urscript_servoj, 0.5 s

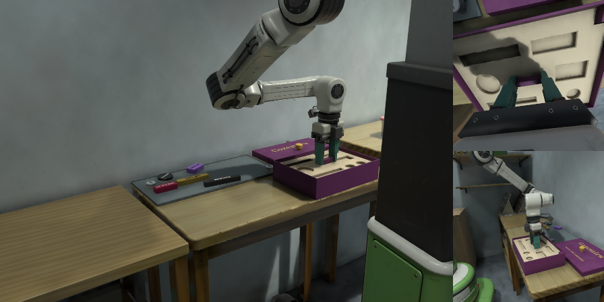R joints -27 52 106 109 -50 -91 80, 581 -230 70, 0 1 -100, 22 -98 -1, 49. Torso joints 484. Base. Camera -523 523 535, 89 -33 -31, -36 -93 -2
servoj([-0.4718, 0.9158, 1.8426, 1.9093, -0.8664, -1.5808, 1.3927])
rq_move(122)
set_torso([0.484])
set_base([0.000, 0.000, 0.0000])

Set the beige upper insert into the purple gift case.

servoj([-0.4736, 0.9103, 1.8513, 1.8953, -0.8590, -1.5671, 1.3993])
rq_move(146)
